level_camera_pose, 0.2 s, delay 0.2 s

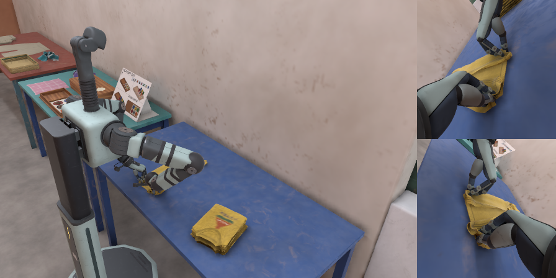R -262 1136 1383, -7 99 10, 8 -10 99, 0, tips 13 31 105, 18 43 106, 1 44 105, -12 41 103. L -347 1137 1472, 8 99 -8, -100 8 -5, 0, tips 12 -36 105, 19 -42 106, 1 -42 104, -11 -38 102. Base. Camera 1151, 1 51 86, 100 -2 0
R434784596493599510508490599000t500500500i500500500m500500500r500500500 L413784618508599492400508495000t500500500i500500500m500500500r500500500 B500500500

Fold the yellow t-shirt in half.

R435782596493599510508491599000t507543472i496473484m503488493r501498499 L414782618508599492400507495000t508459472i495527484m503509495
